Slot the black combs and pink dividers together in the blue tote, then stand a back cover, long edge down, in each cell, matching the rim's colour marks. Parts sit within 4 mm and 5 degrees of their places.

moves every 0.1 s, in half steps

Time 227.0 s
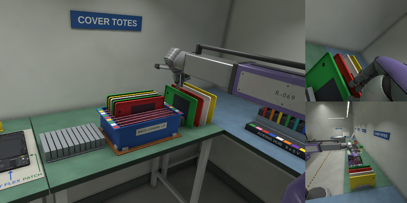C523 R547583509520596518541475588014t514533622i524562623m507562623r492531578l482532570e543541453

R608498585499558499500
R611498585499558499500
R604504581499554499500
R594510573496550499500
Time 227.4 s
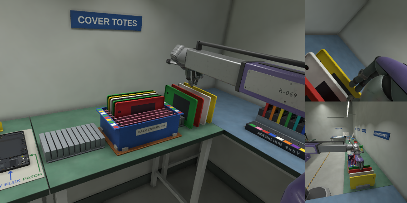C523 R568584526525597508572476566014t514533622i524562623m507562623r492531578l482532570e549541478

R569520553499536499500
R539528529499520499500
R515526507
R506514500500502500500
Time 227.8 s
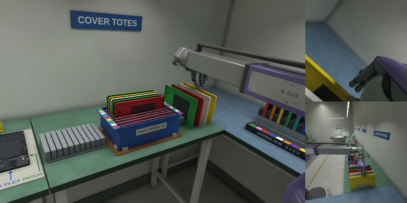C523 R577589533526596501582477553014t514533622i524562623m507562623r492531578l482532570e553545491

hold
hold
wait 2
R500498497
hold
